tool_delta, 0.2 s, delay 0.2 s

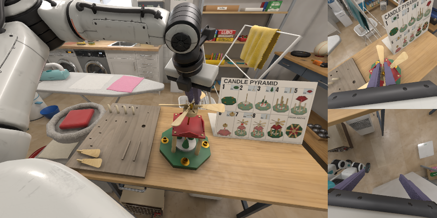R 470 378 -194, 0 100 0, 86 0 -51, 128. L 111 249 362, 29 87 40, 81 0 -58, 14. Base. Head 31 39. Camera 511, 0 63 78, 100 0 0

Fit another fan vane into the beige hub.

L498497470 B500500500 E499500
